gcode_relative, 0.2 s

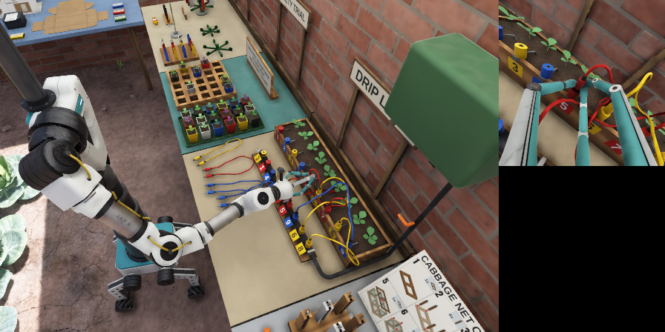R 811 -71 122, 86 40 -30, 42 -91 0, 7, tips 0 -18 199, 8 -1 202, 3 3 198. Base. Camera 436 -761 1156, 10 61 -79, 98 -18 -1

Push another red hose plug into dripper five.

G91 G1 X0.0 Y0.0 Z0.0 A0.0 B0.0 C0.0 S45.7
M100 (base) 0.4 0.1 0.0
